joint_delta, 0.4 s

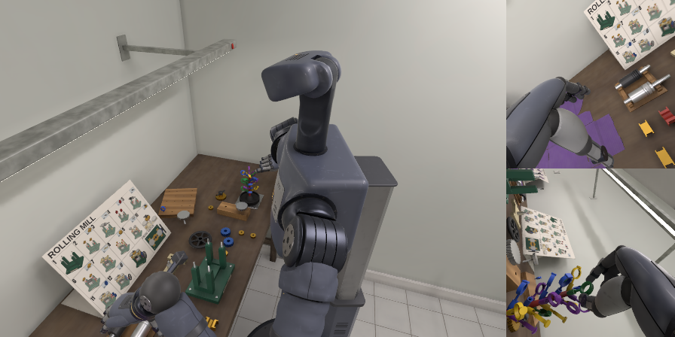R joints -29 19 77 66 124 -107 -143, 160 -572 182, 92 -3 -39, 29 73 62, 8, tips 15 30 125, 16 64 125, 6 44 67, -10 42 59, -22 41 53. L joints 15 42 -10 131 43 -91 19, 455 240 289, 0 0 -100, -95 30 0, 96, tips 15 12 123, 21 -106 124, 4 -106 125, -13 -107 122, -28 -104 102. Torso joints 844. Base. Camera 190 622 981, -1 -84 -55, -100 0 1

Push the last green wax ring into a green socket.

R505500496499495504497492t500505498i501495499m500500500r500500500l500500500 L500500501500500500500500 B500500500
